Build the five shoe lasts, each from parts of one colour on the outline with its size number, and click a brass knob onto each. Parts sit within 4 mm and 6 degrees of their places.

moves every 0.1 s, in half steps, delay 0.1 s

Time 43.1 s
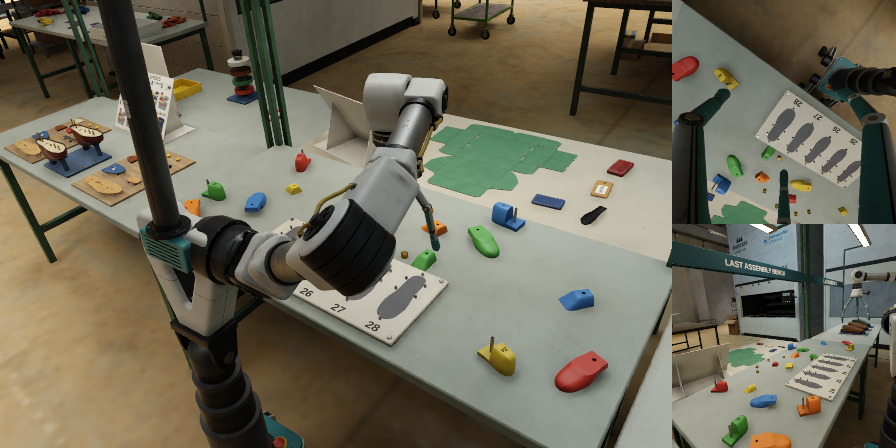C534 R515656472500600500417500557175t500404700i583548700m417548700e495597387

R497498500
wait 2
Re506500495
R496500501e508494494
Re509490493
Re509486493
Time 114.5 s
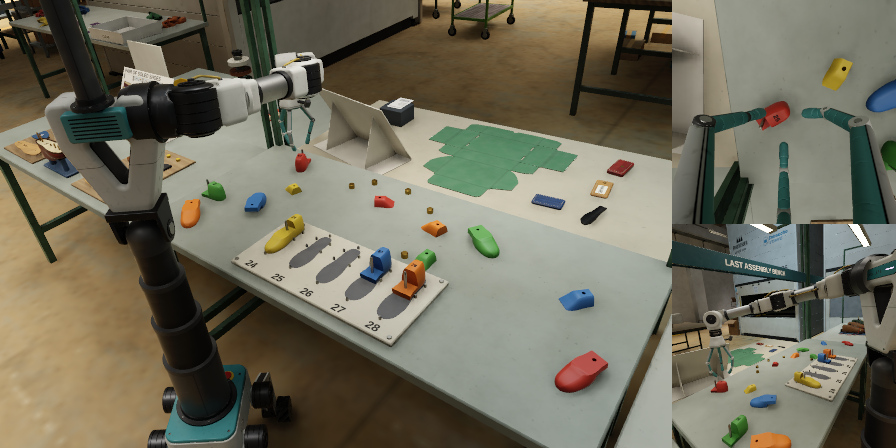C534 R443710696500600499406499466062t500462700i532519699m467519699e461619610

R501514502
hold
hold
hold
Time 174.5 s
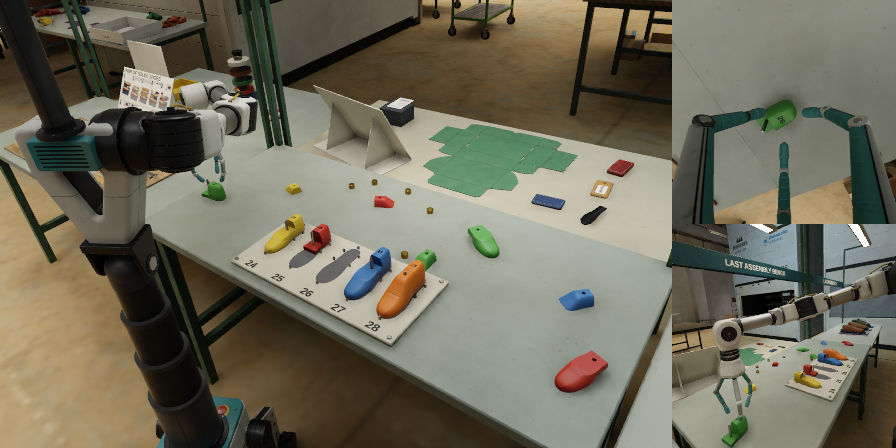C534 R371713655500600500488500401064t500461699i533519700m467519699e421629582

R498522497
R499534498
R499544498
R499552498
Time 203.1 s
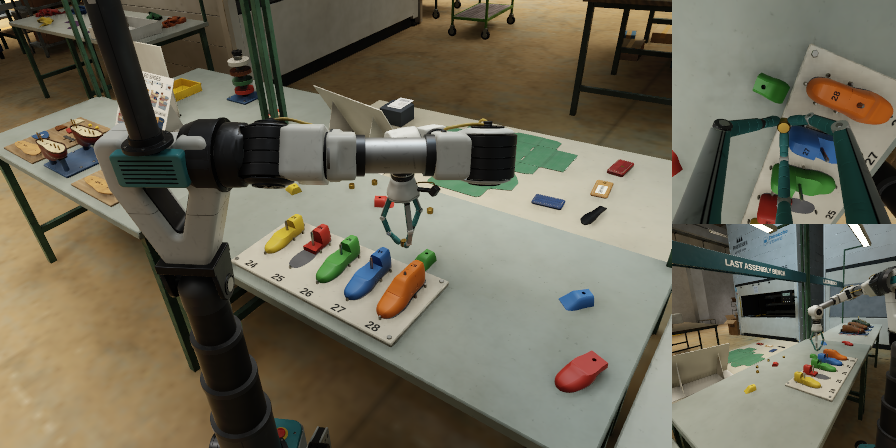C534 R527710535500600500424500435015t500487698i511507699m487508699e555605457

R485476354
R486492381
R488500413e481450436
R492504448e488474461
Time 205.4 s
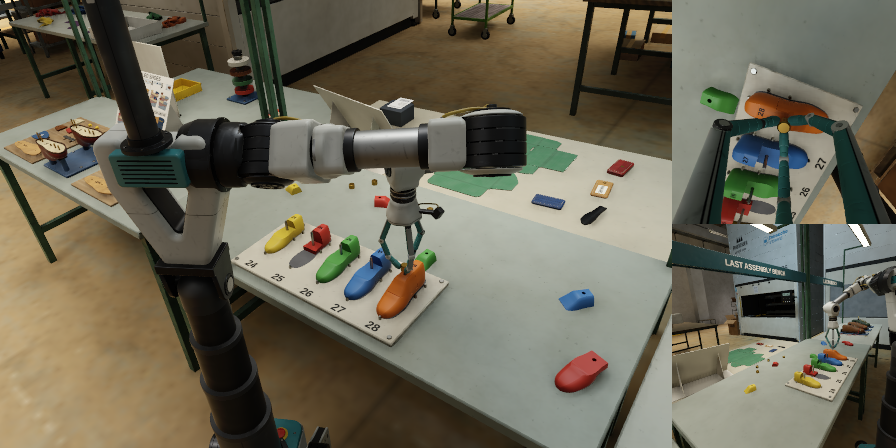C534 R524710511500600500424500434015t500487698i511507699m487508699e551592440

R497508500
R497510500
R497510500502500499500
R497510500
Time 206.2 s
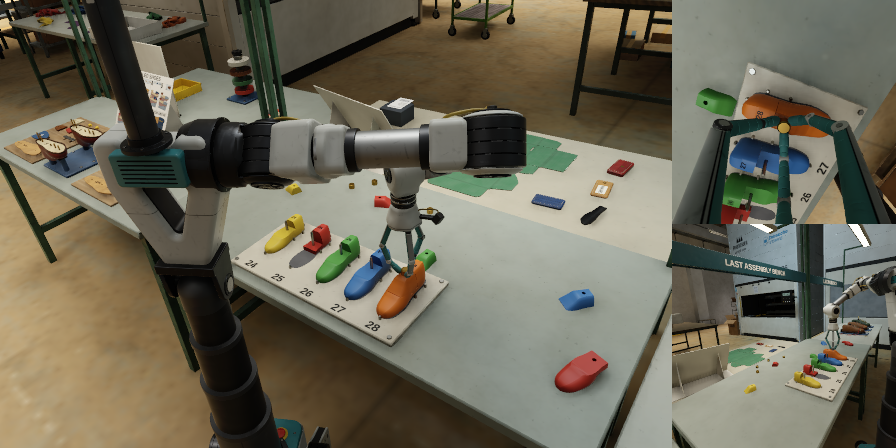C534 R525714511500600500424500435015t500487699i511507699m487508699e552593441

Rt499511496i485492494m516490493
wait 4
Rt499510497i486493495
Rt500505499i493497498m508495498
Rt500499500i500500501m500500501
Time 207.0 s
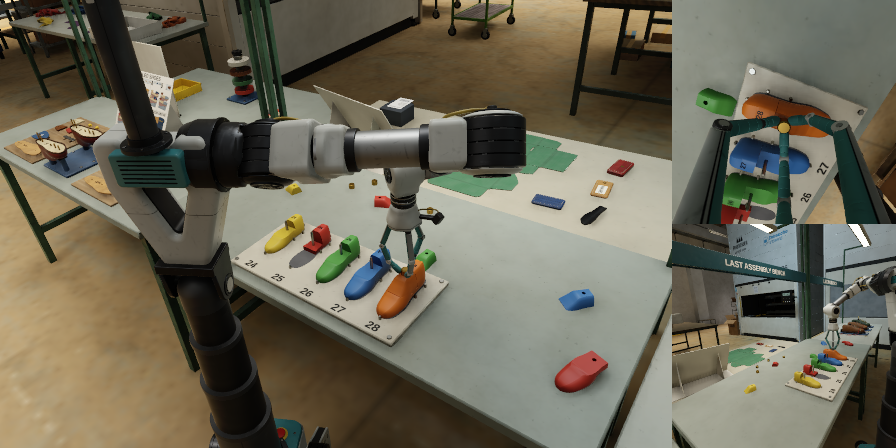C534 R525713511500600500424500435018t500485699i512508700m486509699e552593441

Ri501500500m499500500
Rt500498500i501501500m499501500
Rt500498500i501501499m499501499
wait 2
Ri502501500
R496494498t500499500i503501500
R496490498t500498501m499500501
R497486500
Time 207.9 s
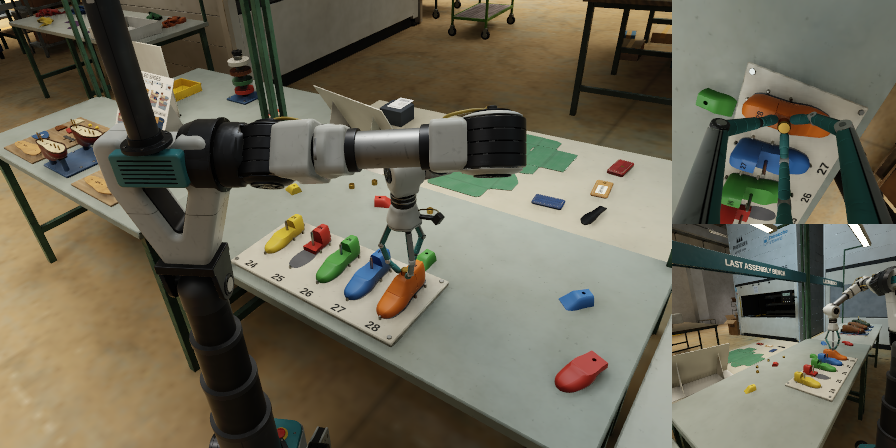C534 R525713511500600500424500435023t500483699i516509699m485510699e552593441

R497484500
R497484500
R496484501t500501500
R494486499t500506500i497498501m504497500
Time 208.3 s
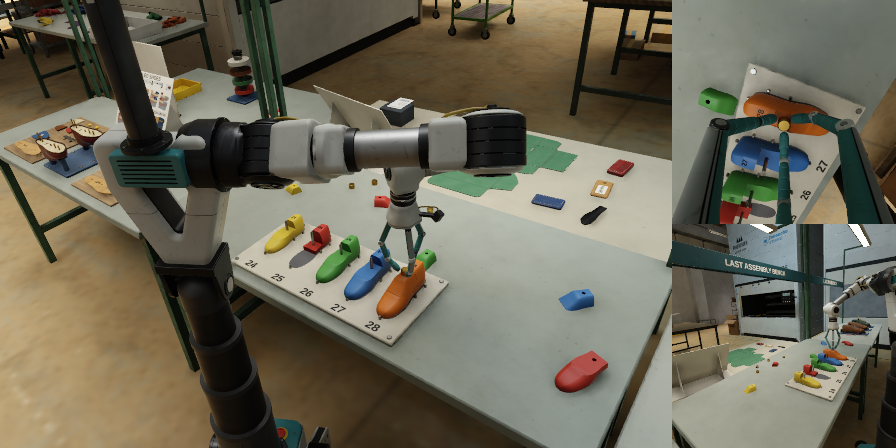C534 R525711511500600500424500435025t500481700i516510699m484510699e551592440

R494486499
R494488499t500506500i496498500m504497500
Rt500506500i495497500m504498500
R497498500t500506500i495497500m504498500
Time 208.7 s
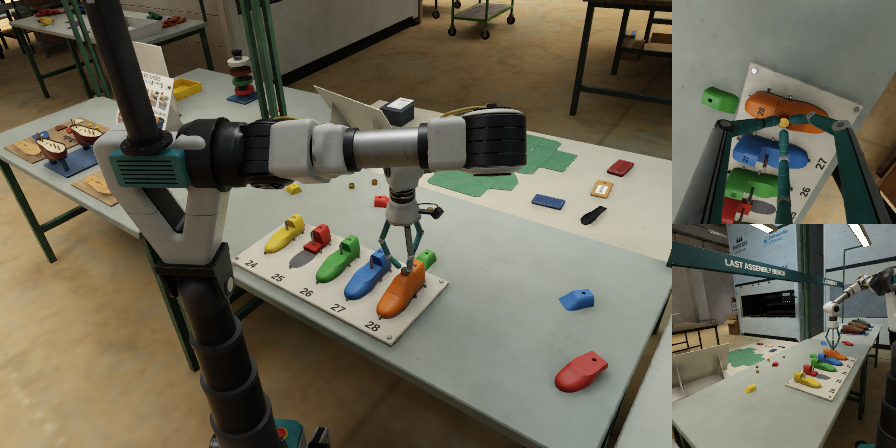C534 R524709511500600500424500435014t500488700i513507700m488507699e551591439

R497504500t500506500i495497500m504498500
R497510500t500506500i495497500m504498500
R497512500i495497500m504498500
R497516500m499500500
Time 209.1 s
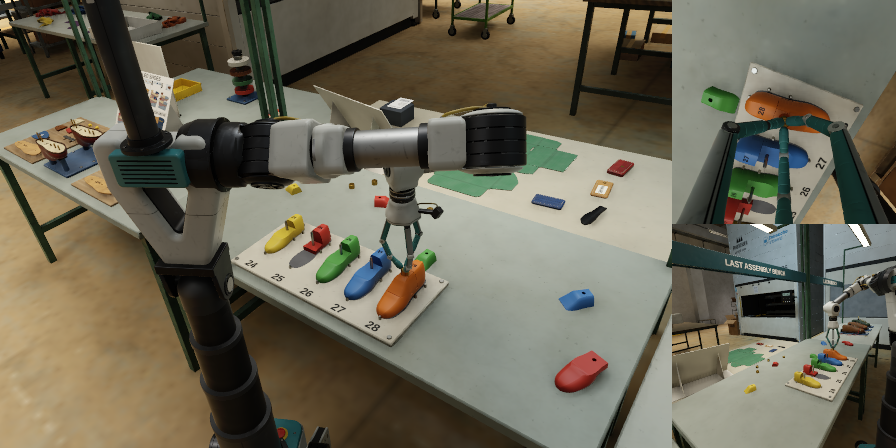C534 R524710511501600500424501435003t500495700i508505700m493504700e551591440

R497522500i494496500m499501500
R497526500i494496499
R497530500
R498500501
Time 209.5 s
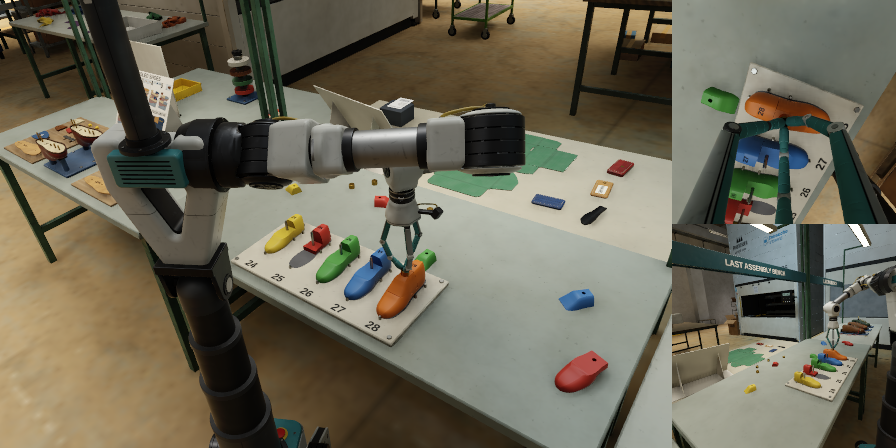C534 R524710511501600500424501435003t500495700i508505700m492505700e551592440

Ri495497500
Ri495497500
Rt500504498i496497498m504497498
Rt500506498i494495497m506496498
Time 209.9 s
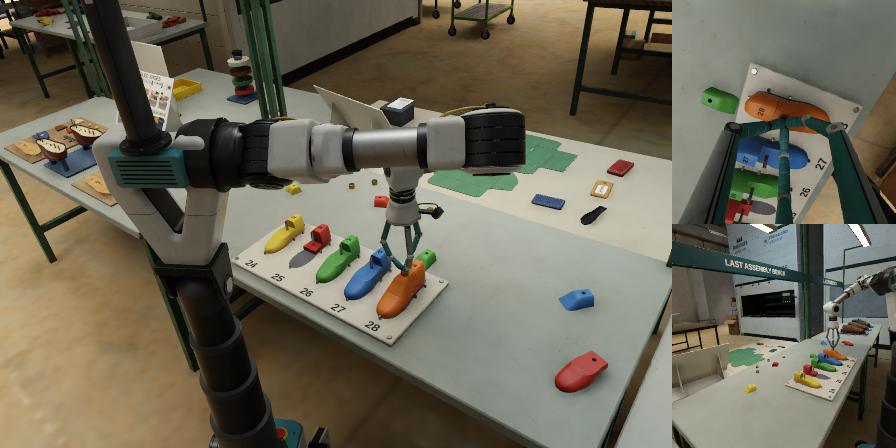C534 R524710511500600500424500434001t500496700i506505700m492505700e551591440

Rt500505498i494495497
R496496501t500509496i488492495m510493496
R496492498t500514494i482488492m517489492
R502480496t500516493i481488490m518489491
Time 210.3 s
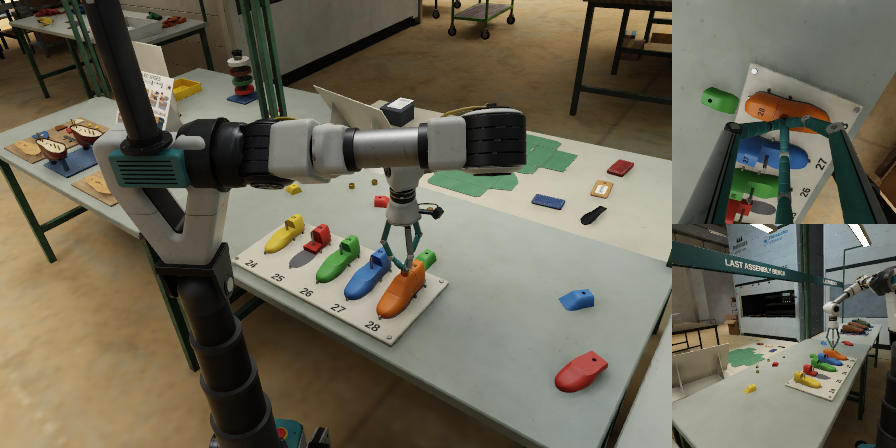C534 R524710511500600500424500434000t500497699i505504699m494504699e551591440

R516462485500498500500i481488491
R538454470500494500500t500512495i484489492m515490493
R571456447500490500500t500493499i502499498m498500498
R599468425500486500500t500469501i525513501m475513501e454436422
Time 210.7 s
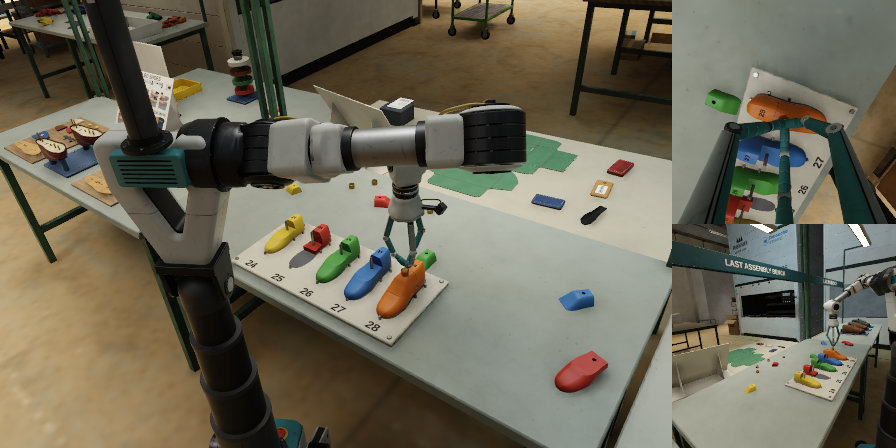C534 R528705508500600500426500433000t500497699i504504699m495504699e548585433

R626482404500482500500t500464501i536520501m465520501e448438417
R639492392500480500500t500466500i531518501m469518501e447452419
R645496384500478500500t500483500m485509500e451466427
R644498379500478500500t500492500e457484435
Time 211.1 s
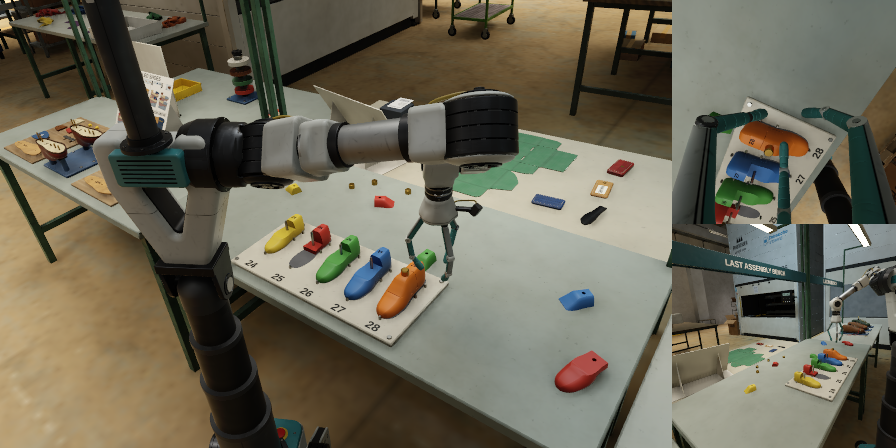C534 R549702493500600500433500426076t500457699i539523700m461523699e539576420

R642496376502478499500
R639498373502478499500
R638500372502478499500
R634508370499478498500e489540466
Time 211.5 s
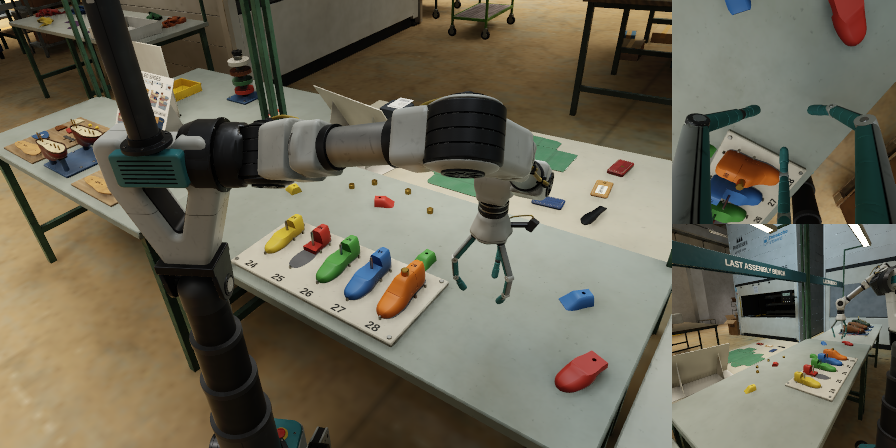C534 R573702473499600500442500419082t500452700i541524699m459524700e533576411

R630524368499478498500
R623546371499478498500
R607570381499480498500
R587584404499484498500
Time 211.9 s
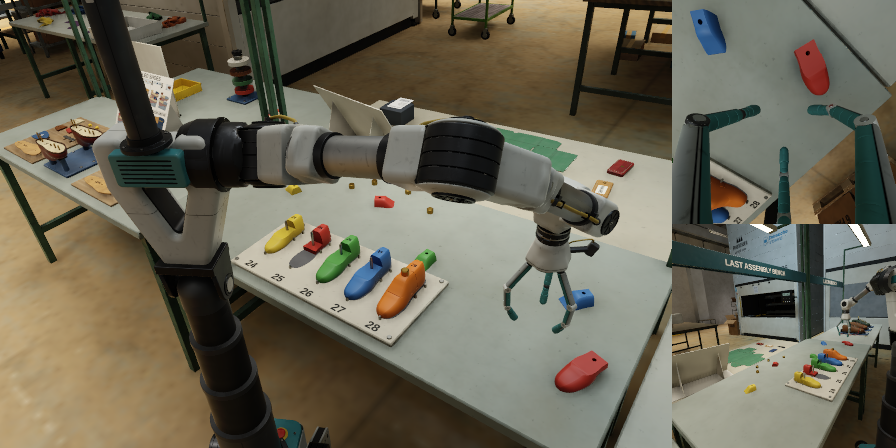C534 R594707451499600501452500412082t500452700i541524699m459524700e534585407

R559584433499488498500
R535572460e522574518
R515548480e514550515
R503526495
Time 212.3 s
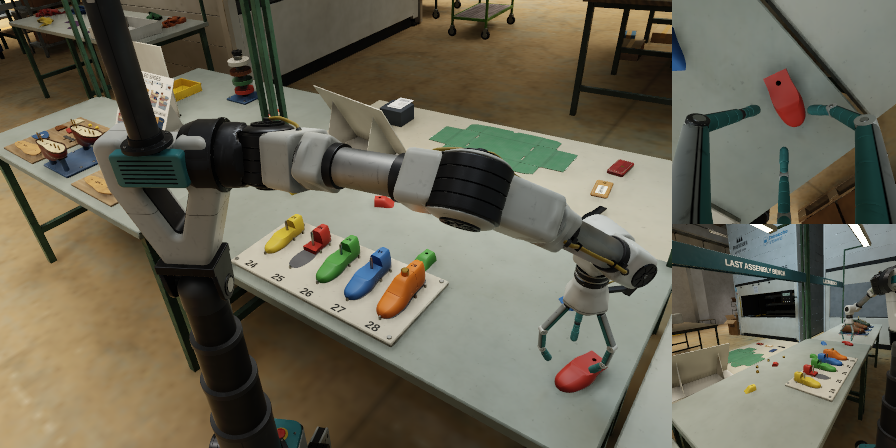C534 R604721440499600500458500409082t500452700i541524699m459524700e537596409

R497510500
hold
hold
hold
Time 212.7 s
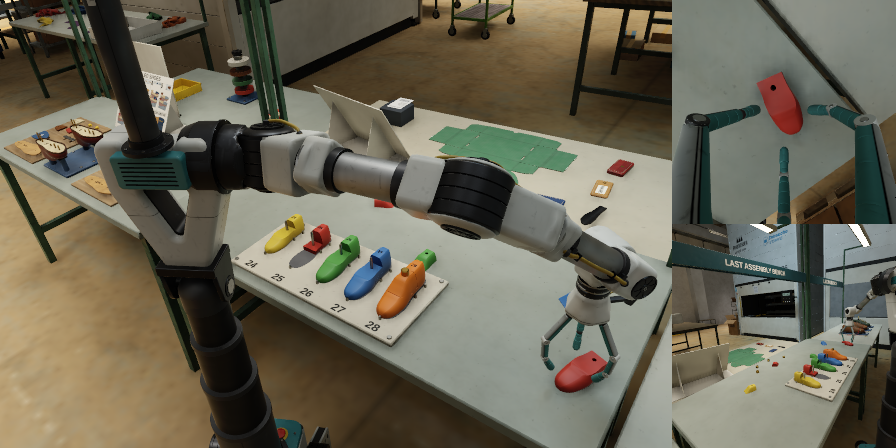C534 R605723439499600500458500409082t500452700i541524699m459524700e537597410

hold
hold
hold
R498496504
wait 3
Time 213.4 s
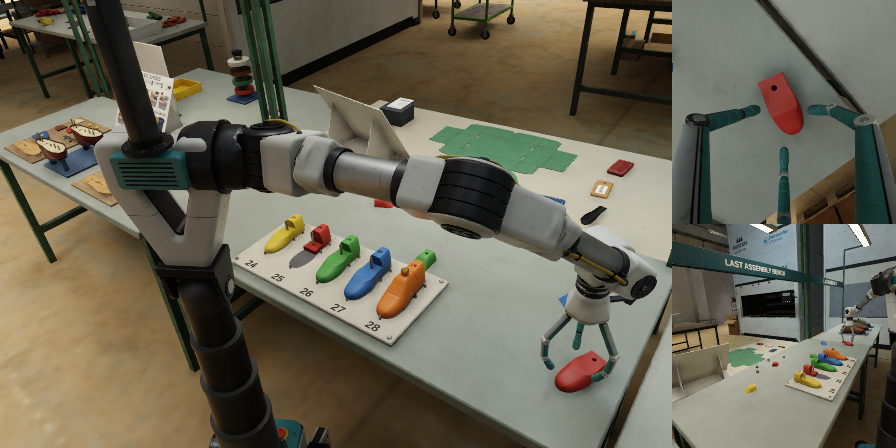C534 R605723439499600500458500409082t500452700i541524699m459524700e537597410

R497500502
R497506502
R498518504500498497500
R498530504
R498538501
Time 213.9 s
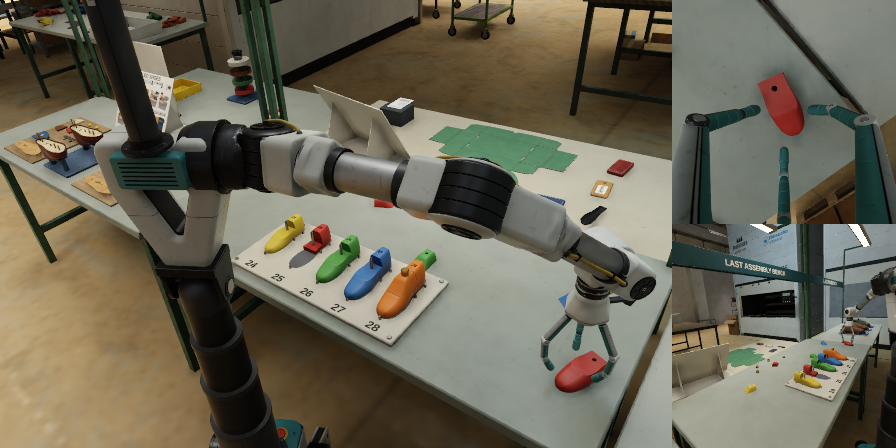C534 R605725440500600500458500409082t500452700i541524699m459524700e538598411

R498540501
R498532501
R497520502t500503500i498498500m502498500
Rt500508500i493496500m507496500
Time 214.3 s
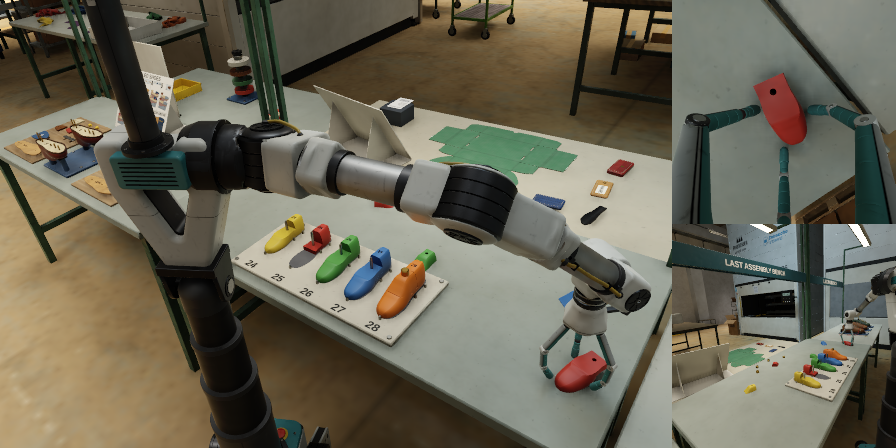C534 R605732440500600500459500409082t500452700i541524699m459524700e539602412

Rt500512500i490494500m510494500
R496498501t500512500i490494500m510494500
Rt500501499i498499499m502499499
Rt500504498i491495498m508496498
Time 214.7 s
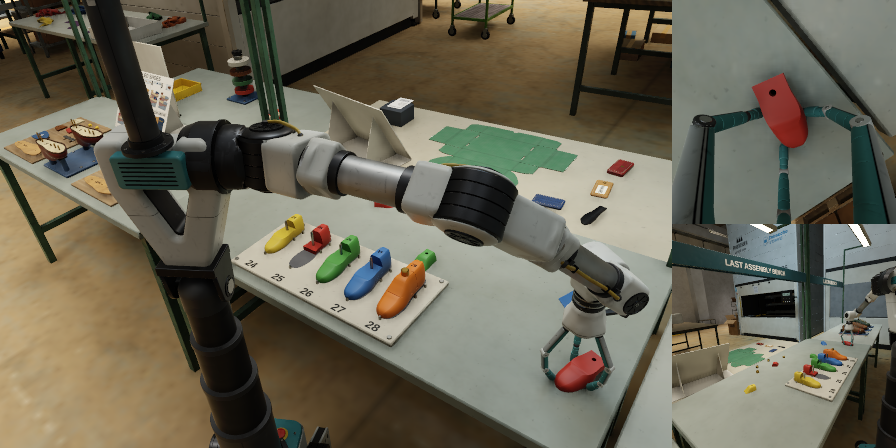C534 R605732440501600500459500409068t500461699i536521700m465520700e539602413

Rt500509498i485491497m514493497
Rt500512498i483491497m516492497
Rt500511498i483491497
Rm515494497
Ri483490496
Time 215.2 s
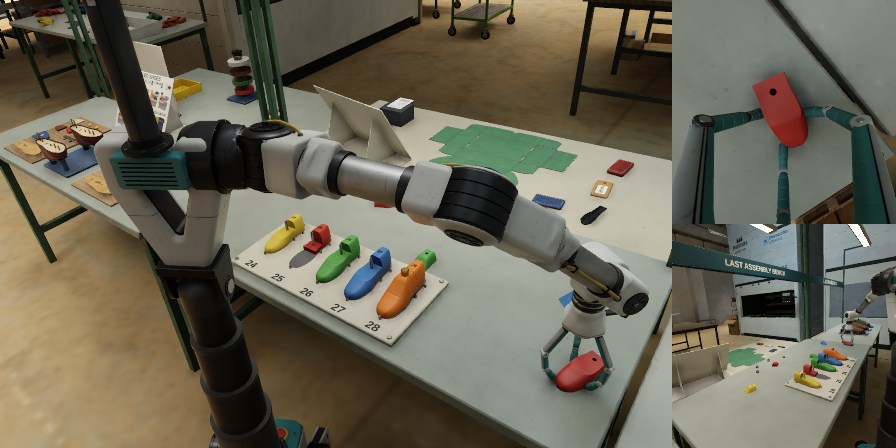C534 R605733440501600500459500409064t500463699i535520699m467518699e539602413

R495488504m515495497
R491476507t500509499i483490497
R477446523500498500500
R458414543500496500500e488450484
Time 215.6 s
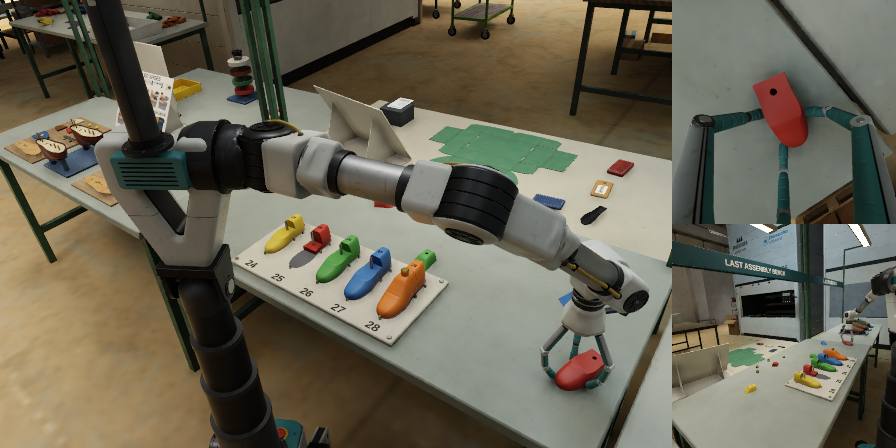C534 R605730441500600500459500409064t500463699i536520699m467518699e539599412

R431388574500494500500e481426482
R406380601500492500500e479418486
R385400623500490500500m515496497e486430498
R373426633498490501500
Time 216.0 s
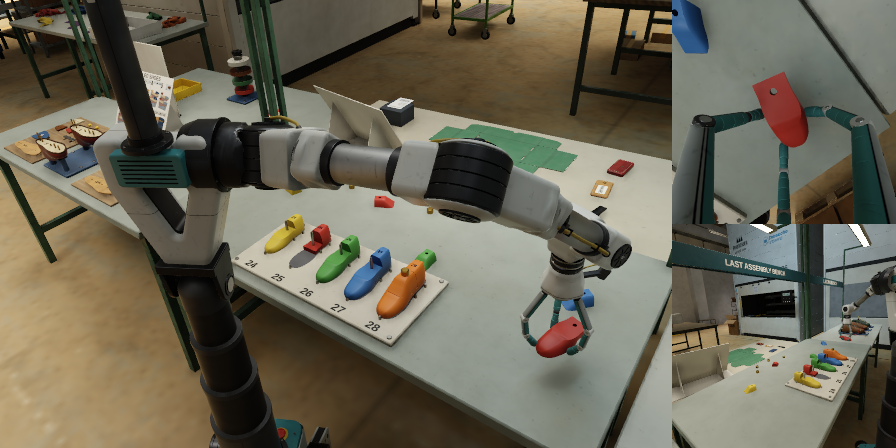C534 R592712455501600500463501407064t500464699i536520699m467519699e534585408

R367458635498490501500
R364480634498490501500
R360492632501488502500e532498551
R357496629501488502500e536514553
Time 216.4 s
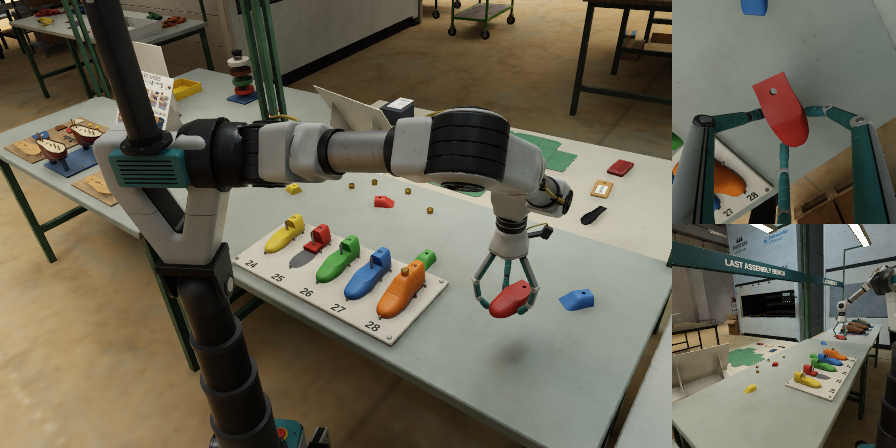C534 R570707477501600499468500405064t500464699i536520700m468519699e537579414

R354498625501488502500e541526559
R352498623501490502500e546536565
R350498620500490503500e550550577
R348498617500490503500i482492496
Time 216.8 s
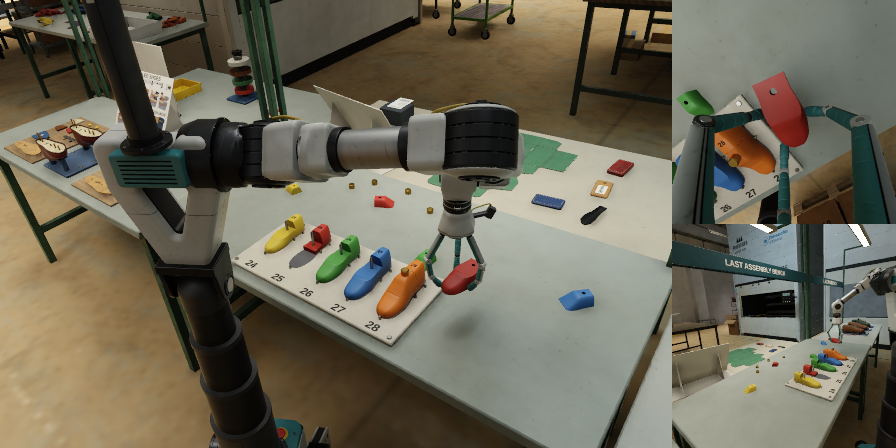C534 R546707498501600500475500403064t500464699i536520700m468519699e544584424

R345498614500488500500
R343498610500488500500
R340498607500490500500
R340496604500490500500
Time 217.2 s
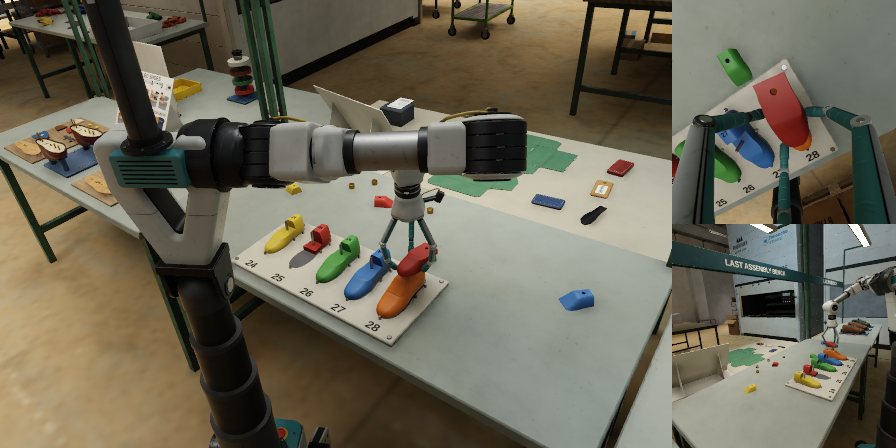C534 R521708516500600499481499402064t500464699i536521699m468519699e553596444

R338496601500490500500
R336496598500488500500t501507498i482491496m515496497
R333498595501488502500e485596685
R331498592501488502500e464590691
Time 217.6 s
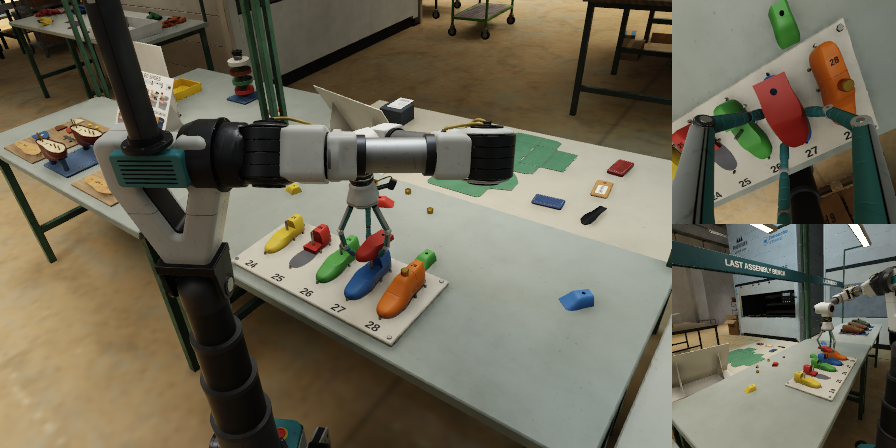C534 R495708533500600499487499401064t500464698i536521699m468520699e555614473

R330496587502490499500
R329496583502490499500
R337498574500490500500
R352498565500490500500
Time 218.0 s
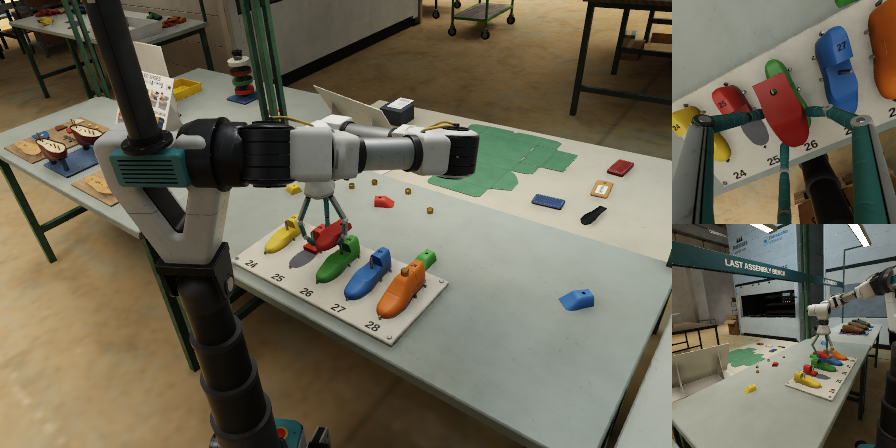C534 R467708547501600499493499400064t500464698i536521699m468520699e543628505

R386506549
R419514533503494500500t501506500i481491496m514496498
R454528516
R478536504
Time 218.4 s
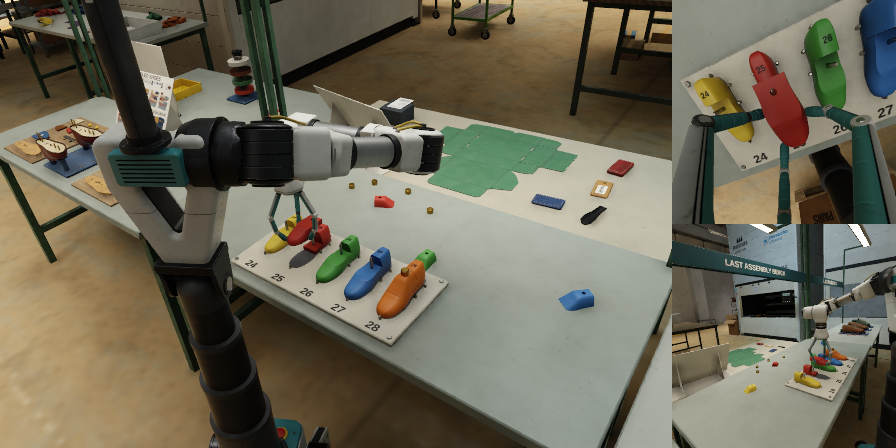C534 R452710555501600499497499400064t500464699i536521699m468520699e532635520

R492534499
R497522500
R497512500500500500500
hold
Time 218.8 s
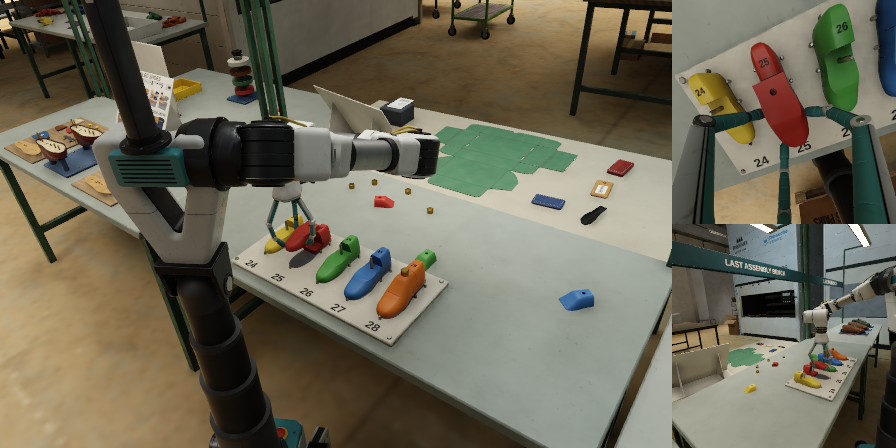C534 R451715555501600500497500400064t500464699i536521699m468520699e532637520

hold
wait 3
R498496497
R498496494
hold
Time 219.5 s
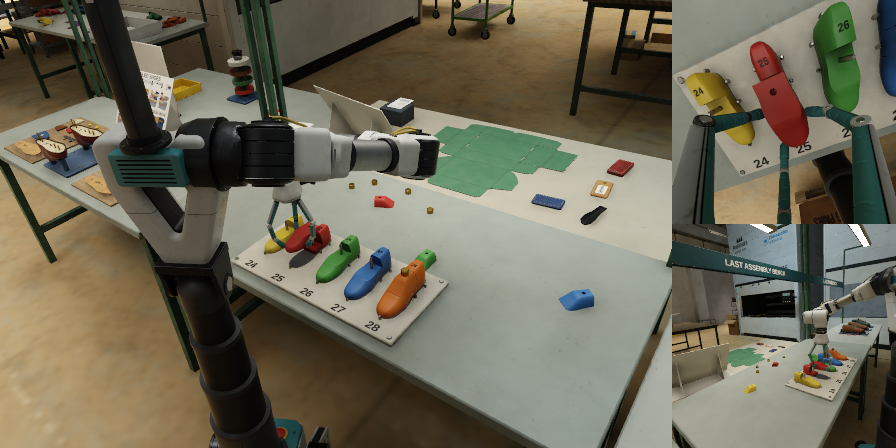C534 R451715555500600500497500400064t500464699i536521699m468520699e531637520

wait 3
R499498498
hold
R500502500500502500500
R498506501
R497508500t501506499i480492496m515497498
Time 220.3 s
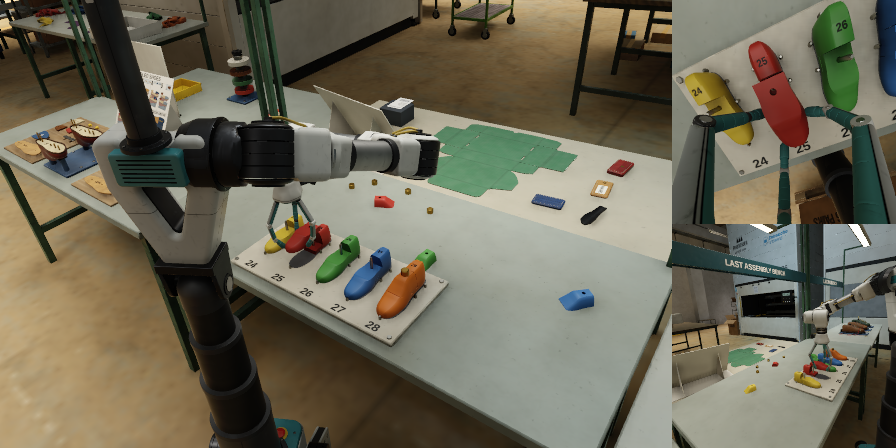C534 R451716554500600499497499400064t500464699i536521699m468520699e532637519

R497510500
R496510498e503496498
R498512497t501506499m515497497
R498512497t501506499i481492496
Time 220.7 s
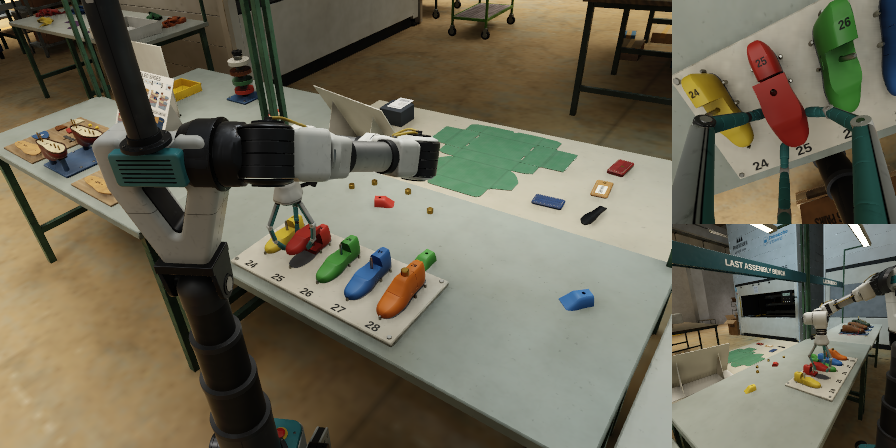C534 R451717555500600500496500400064t500464699i536521699m467520700e531638520

R499514498t501505499
R497494500t501505499
hold
Rt501504499i481492496m515498497
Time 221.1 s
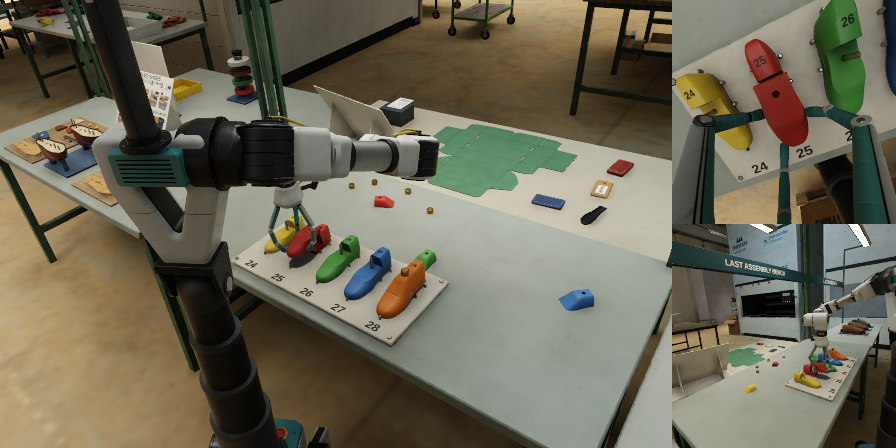C534 R451719555501600500496500400063t500465698i536521699m468519699e531638520

Rt501504499
Rt501504499
hold
Rt501505500
R499492498t501505500
